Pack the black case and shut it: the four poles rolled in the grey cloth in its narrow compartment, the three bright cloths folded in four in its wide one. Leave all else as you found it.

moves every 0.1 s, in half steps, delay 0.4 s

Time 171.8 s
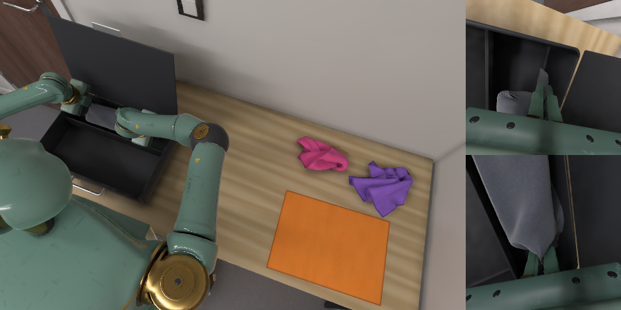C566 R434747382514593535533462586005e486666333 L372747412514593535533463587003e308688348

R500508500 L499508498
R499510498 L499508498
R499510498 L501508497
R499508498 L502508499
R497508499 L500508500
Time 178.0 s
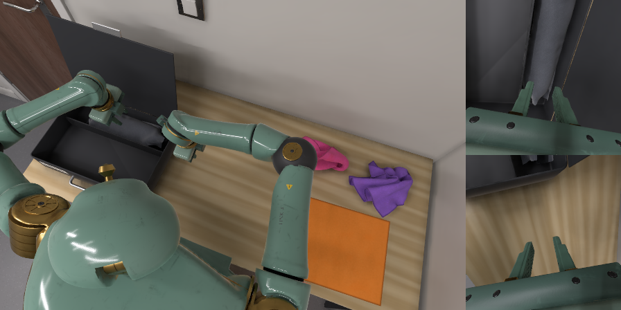C566 R475724353507598519535480591034e536651314 L414724383507598519536479591034e350676331

hold
hold
hold
R510498492 L506498494
R520500485498500501500 L513500487498500501500
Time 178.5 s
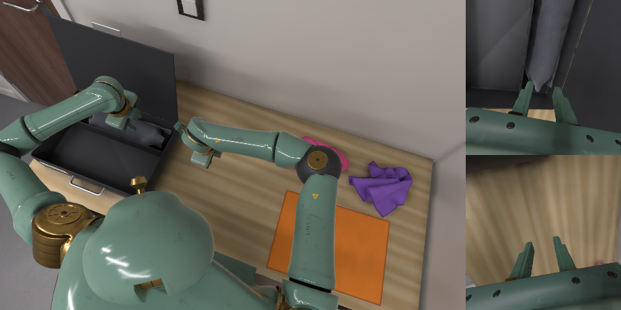C566 R482724351507598519535480591034e543651312 L421724380507598519536479591034e358676329

R539500472496500501500 L525500475
R558500459496500501500 L539498464496500501500
R573500452494500502500 L551498451494500502500
R578500449494500502500 L561500442493500504500
R579500446494500502500 L566500438492500503500
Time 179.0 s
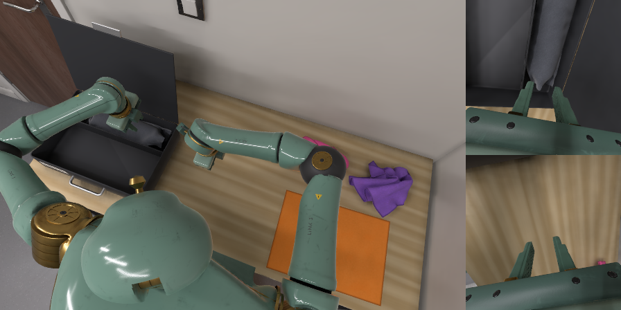C566 R485725348507598518535481592034e546651311 L423724378507598519536480591034e358676329

R581500446494500502500 L569500435492500503500
R581500446492500501500 L568500433492500503500
R579500446492500501500 L569498435492500503500
R579500446494500500500 L571500436492500503500
R581500446494500502500 L572502438492500503500
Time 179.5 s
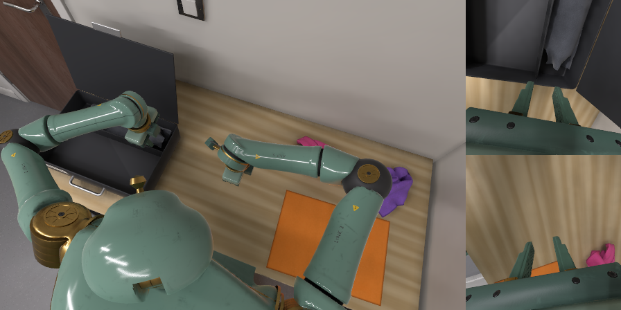C566 R508725334504599514536486592034e571649300 L440725362505599513536487592034e368681338

R581502446492500503500 L575502441494500500500
R582502447494500500500 L579502446495498497503e583514527
R583504451496500499500 L583502451494498496500
R584504455496500499500 L583504453494498496496
R584504455496498499500 L583504453494498496500
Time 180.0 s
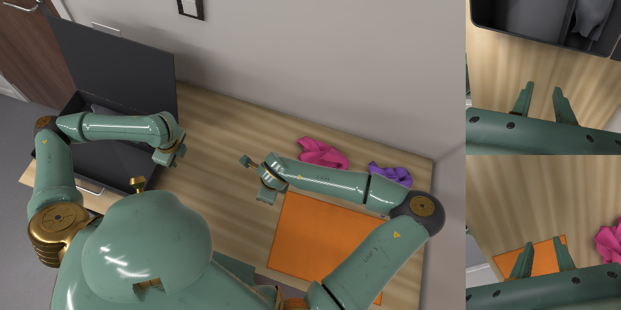C566 R528725321502600509536491593034e587648286 L458725347502600507536493593034e384682347

R584506455496498499503 L583504453496500495500e588514504
R586506454 L583504453496500495500e589516495
R587506456497498499495 L583504451496498495500e587512490
R585506457 L583504451496498495500e586512486
R585506457497498499500 L583504453496498495503e584512480
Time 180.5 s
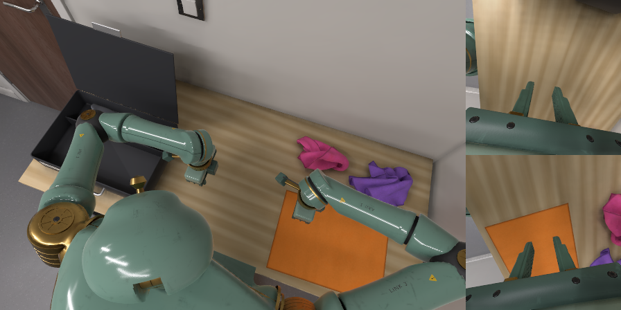C566 R551726308501600505535495594034e601649262 L481726333505600503534496594033e408684353

R587506456496498499500e501534407 L584504455496498495500e580512475
R587506456 L583504453496500495497e578512470
R586506454496500499500 L583504453496500495500e575512464
R587504456 L582504454494498496496e573512459
R587506456497498499500 L580508456496498495500
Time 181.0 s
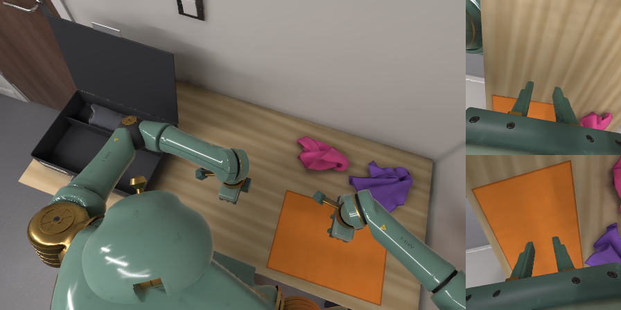C566 R574727297501600504533496594031e606653235 L505728321508600500533498595036e433687350

R586508454497498499503 L578512457496498495500
R581518458496498499500 L570526462
R573530465497500499495 L559540470499500496500
R561544473497500499500 L544544479
R548552480 L530542488
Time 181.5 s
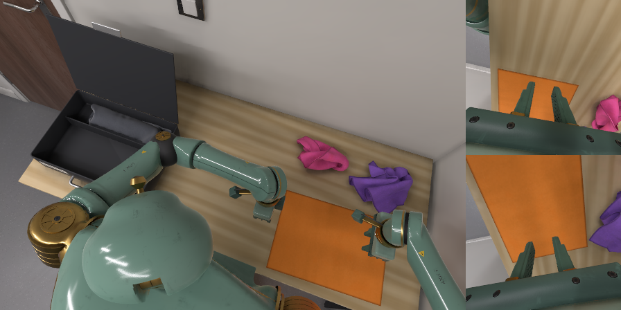C566 R598729285500600502532498595031e604661214 L527730308511599496532500595030e455689339

R532542487 L519532494e506526475
R518526492 L509520497
R507510496 L504510499
hold
hold
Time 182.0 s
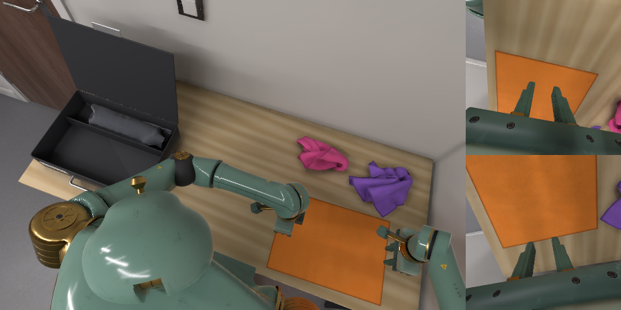C566 R615741277499600500531501595030e602664209 L541741301512599495531501595030e466696326

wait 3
R498500501
hold
hold
R500498500
hold
R500500500
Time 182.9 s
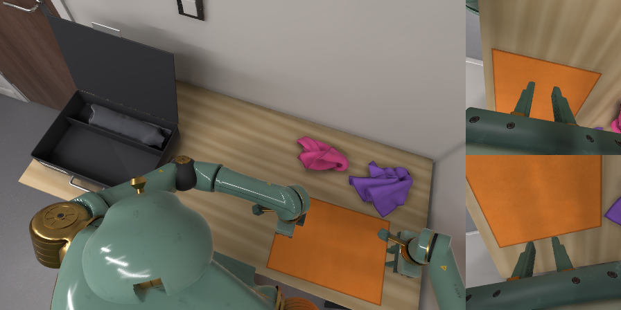C566 R616742277500600500531500595030e602664209 L542742301513599495531501595030e467697325

R500506500 L500506500
R500514500 L500516500
R503526501 L501528502
R503538501 L499538504
R503544501 L499544504499500498500
R503546501 L501548504
R503544501 L501546502
R503542501 L501542502
